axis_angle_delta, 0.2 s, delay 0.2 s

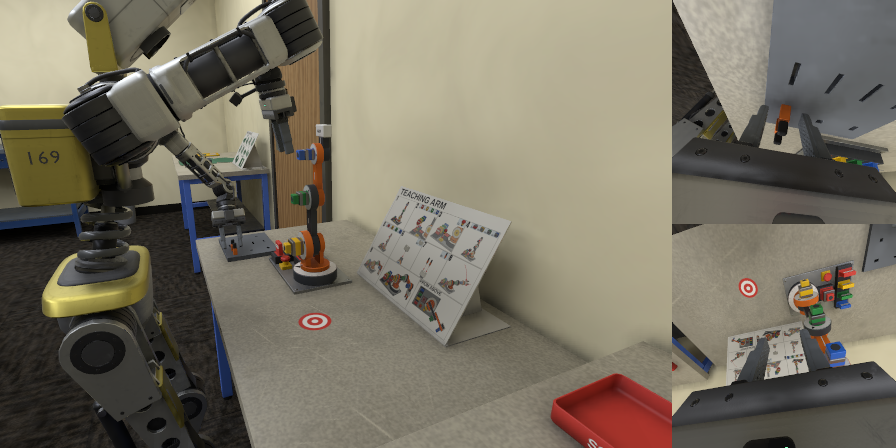R 383 70 1145, 20 0 -98, 0 100 -1, 44. L 288 461 779, 0 -50 -87, 100 0 0, 44. Base. Camera 114 -858 1242, 38 88 -29, 92 -40 -1

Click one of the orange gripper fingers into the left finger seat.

right position: 0.0 0.0 0.0
left position: 0.0 0.0 0.1; rotation: -0.43 -0.90 0.02 0.5; gripper: 0.5
